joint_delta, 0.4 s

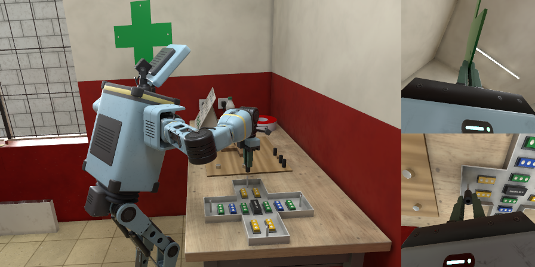R joints 107 113 -75 128 -83 95 36, 253 -519 118, 0 -1 -100, -35 -94 1, 19. L joints 53 -10 25 137 -59 24 132, 345 343 477, 7 3 100, -87 -49 8, 4. Torso joints 439. Base. Camera -624 -1240 635, 62 72 -32, 75 -66 -5

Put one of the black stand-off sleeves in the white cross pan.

R500504467506480474500481 L500503499500499499502496 B500500500
